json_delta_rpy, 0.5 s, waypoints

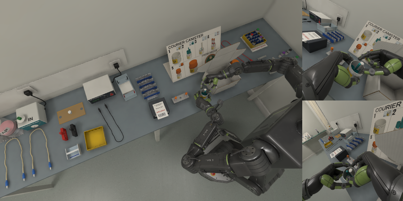R 455 0 159, -30 78 -55, 95 31 -7, 21, tips 15 21 124, 15 72 126, 6 43 72, -10 41 65, -21 39 59. L 440 20 124, 42 -74 -52, -86 -51 4, 48, tips 15 -15 124, 24 -78 125, 6 -78 125, -10 -43 56, -22 -42 51. Base. Camera 264 553 1183, 32 -20 -93, -62 -79 -4

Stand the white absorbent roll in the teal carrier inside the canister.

{"right": {"position": {"x": 7.6, "y": -18.7, "z": 51.7}, "grip": 0.32, "thumb": {"thumb_x": 0.0, "thumb_y": -6.5, "thumb_z": -0.2}, "index": {"index_x": 0.0, "index_y": 5.6, "index_z": -0.2}, "middle": {"middle_x": -0.1, "middle_y": 0.5, "middle_z": 2.0}, "ring": {"ring_x": 0.0, "ring_y": 0.0, "ring_z": 0.7}, "little": {"little_x": 0.2, "little_y": 0.1, "little_z": 0.2}}, "left": {"position": {"x": -0.1, "y": 0.0, "z": 0.1}, "rotation": {"roll": -0.1, "pitch": 0.0, "yaw": 0.0}, "grip": 0.34, "thumb": {"thumb_x": 3.9, "thumb_y": -40.0, "thumb_z": -12.9}, "index": {"index_x": -1.6, "index_y": 21.4, "index_z": -4.2}, "middle": {"middle_x": -0.8, "middle_y": 19.8, "middle_z": -5.4}, "ring": {"ring_x": -0.1, "ring_y": -0.2, "ring_z": -0.1}, "little": {"little_x": 0.4, "little_y": 0.0, "little_z": -0.1}}, "base": {"forward": 0.0, "left": 0.1, "turn_left": 0.0}}
